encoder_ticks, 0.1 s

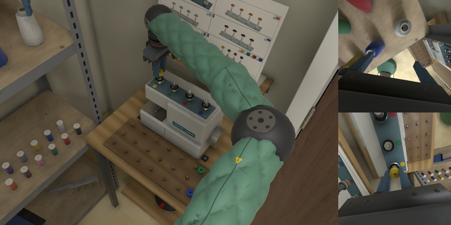R joints 107 42 -114 70 106 -82 156, 962 -409 974, 0 0 -100, -75 67 0, 25. L joints 120 14 -104 65 -62 97 -131, 902 -9 1260, 0 0 -100, 0 -100 0, 110. Torso joints 584. Camera 178 -373 1715, 63 -6 -78, -7 -100 2
3264,2527,756,2845,3250,1111,3826,25,3416,2211,867,2783,1347,3154,553,110,584

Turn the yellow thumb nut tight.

3269,2521,743,2840,3257,1111,3948,19,3416,2211,867,2783,1346,3153,553,110,585
